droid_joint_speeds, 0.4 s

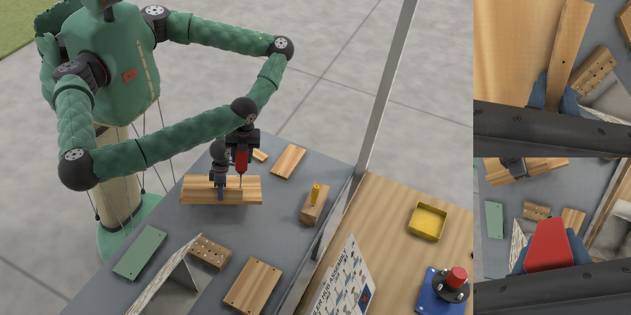R joints 103 47 -94 107 -79 93 -58, 750 -198 502, -1 1 -100, 88 47 -1, 42. L joints 88 20 -117 113 61 -51 -47, 617 -118 146, 16 -28 -95, 46 -83 32, 18. Torso joints 850. Base. Camera 1259 -1173 1612, -34 62 -71, 87 49 2

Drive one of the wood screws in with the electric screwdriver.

[0.00, 0.00, 0.00, 0.00, 0.00, 0.00, 0.00, 0.71, -0.10, -0.40, -0.10, -0.45, 0.53, -0.32, -0.27, 0.99, 0.000, 0.000, 0.000, 0.000]
